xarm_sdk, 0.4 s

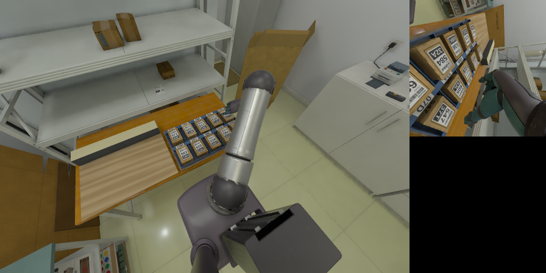R 511 -345 939, 62 1 -78, -1 100 1, 63, tips 15 -6 125, 15 100 126, 7 43 74, -10 40 66, -22 39 59. Base. Camera 5 118 1619, 49 -26 -83, -47 -88 0
arm.set_servo_cartesian([511.3, -344.6, 938.8, 179.5, 38.6, -179.7])
arm.set_gripper_position(559)
arm.move_thumb(14.8, -6.5, 124.6)
arm.move_index(14.8, 99.9, 125.5)
arm.move_middle(6.6, 43.4, 74.1)
arm.move_ring(-10.3, 40.1, 65.9)
arm.move_little(-21.6, 39.1, 59.4)
base.move(0.0, 0.0, 0.0)

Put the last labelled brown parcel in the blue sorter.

finish()
